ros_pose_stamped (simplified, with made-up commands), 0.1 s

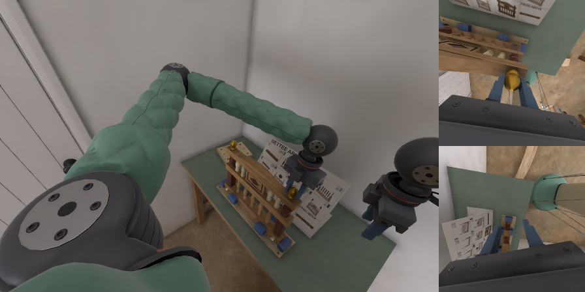R 544 -5 414, 0 0 -100, -97 -26 0, 46. L 565 189 337, -13 3 -99, -12 -99 -2, 30. Base. Camera 121 66 839, 53 59 -61, 74 -67 -1
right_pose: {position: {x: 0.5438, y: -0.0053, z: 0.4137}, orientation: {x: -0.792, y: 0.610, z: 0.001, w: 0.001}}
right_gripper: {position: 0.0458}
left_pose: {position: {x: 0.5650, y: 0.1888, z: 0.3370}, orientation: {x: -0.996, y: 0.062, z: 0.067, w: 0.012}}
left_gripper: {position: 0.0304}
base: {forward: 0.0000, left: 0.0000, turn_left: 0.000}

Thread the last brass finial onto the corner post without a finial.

right_pose: {position: {x: 0.5445, y: -0.0051, z: 0.4137}, orientation: {x: -0.792, y: 0.610, z: 0.001, w: 0.001}}
left_pose: {position: {x: 0.5642, y: 0.1892, z: 0.3302}, orientation: {x: -0.996, y: 0.061, z: 0.068, w: 0.012}}
left_gripper: {position: 0.0444}
base: {forward: 0.0000, left: 0.0001, turn_left: 0.000}
